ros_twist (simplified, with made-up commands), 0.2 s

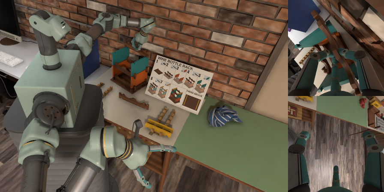R 408 -306 397, 61 26 -75, 56 -81 18, 142, tips 0 -82 147, 71 41 147, -71 41 147. L 369 710 287, -30 34 -89, 72 69 2, 6, tips 0 15 145, 5 -8 142, -6 -7 142. Base. Camera 323 -710 1020, 7 76 -64, 100 -4 6

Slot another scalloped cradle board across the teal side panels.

right_twist: {linear: {x: 0.000, y: 0.000, z: 0.000}, angular: {x: 0.00, y: 0.00, z: 0.00}}
right_gripper: {position: 0.142}
right_thumb: {thumb_x: 0.000, thumb_y: 0.000, thumb_z: 0.000}
right_index: {index_x: 0.000, index_y: 0.000, index_z: 0.000}
right_middle: {middle_x: 0.000, middle_y: 0.000, middle_z: 0.000}
left_twist: {linear: {x: 0.001, y: 0.001, z: -0.022}, angular: {x: 0.00, y: 0.00, z: 0.00}}
left_gripper: {position: 0.014}
left_thumb: {thumb_x: 0.000, thumb_y: 0.000, thumb_z: 0.000}
left_index: {index_x: 0.000, index_y: 0.000, index_z: 0.000}
left_middle: {middle_x: 0.000, middle_y: 0.000, middle_z: 0.000}
cmd_vel: {linear: {x: 0.000, y: 0.000}, angular: {z: 0.00}}
